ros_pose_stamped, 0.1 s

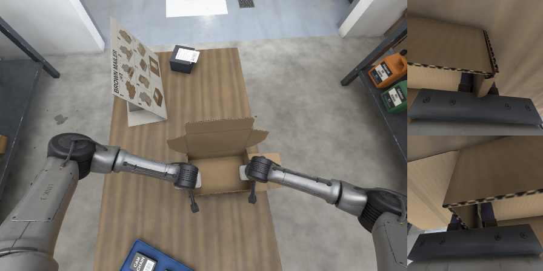R 373 -174 825, 9 1 -100, -13 99 0, 19. L 318 70 829, 0 1 -100, -15 99 1, 10. Base. Head 3 68. Camera 217 4 1620, 38 2 -93, 6 -100 0
right_pose: {position: {x: 0.3728, y: -0.1744, z: 0.8251}, orientation: {x: -0.065, y: 0.997, z: 0.005, w: 0.044}}
right_gripper: {position: 0.0193}
left_pose: {position: {x: 0.3176, y: 0.0696, z: 0.8286}, orientation: {x: 0.075, y: -0.997, z: -0.007, w: 0.000}}
left_gripper: {position: 0.0098}
base: {forward: 0.0000, left: 0.0000, turn_left: 0.000}
head: {pan: 0.058, tilt: 1.183}

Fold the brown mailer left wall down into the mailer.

right_pose: {position: {x: 0.3722, y: -0.1758, z: 0.8198}, orientation: {x: -0.061, y: 0.997, z: 0.003, w: 0.047}}
right_gripper: {position: 0.0196}
left_pose: {position: {x: 0.3175, y: 0.0705, z: 0.8116}, orientation: {x: 0.074, y: -0.997, z: -0.016, w: -0.004}}
left_gripper: {position: 0.0083}
base: {forward: 0.0001, left: 0.0000, turn_left: 0.000}
